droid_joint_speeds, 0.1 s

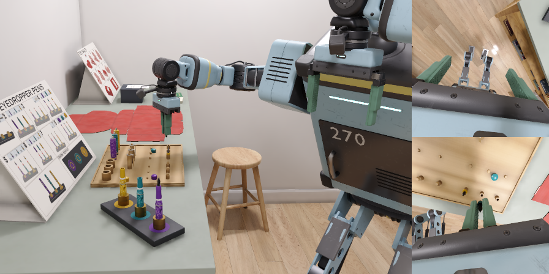R joints -40 59 78 111 82 -100 2, 228 -633 95, 1 0 -100, -21 -98 0, 10. L joints 149 21 -82 108 -57 98 -89, 363 42 326, 0 0 -100, 0 -100 0, 110. Torso joints 382. Base. Camera 1083 393 526, -68 -66 -32, -71 71 2

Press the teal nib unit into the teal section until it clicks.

[0.13, 0.51, -0.19, 0.23, 0.17, 0.01, 0.76, 1.00, 0.00, 0.00, 0.00, 0.00, 0.00, 0.00, 0.00, 0.00, 0.000, 0.000, 0.000, 0.00]
